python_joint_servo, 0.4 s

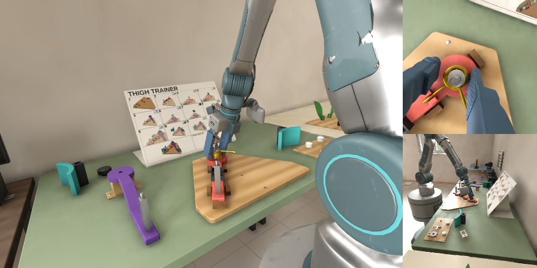R joints 0 17 127 21 17 145, 526 30 48, 33 11 -94, 29 -96 -1, 45. Torso joints 20. Base. Camera -110 261 321, 93 -24 -29, -27 -96 -7
arm.servo_j([-0.007, 0.303, 2.210, 0.366, 0.301, 2.525])
arm.gripper.move(0.045)
torso.move(0.020)
base.move(0.000, 0.000, 0.000)

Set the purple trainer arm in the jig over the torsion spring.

arm.servo_j([-0.019, 0.185, 2.160, 0.230, 0.457, 2.625])
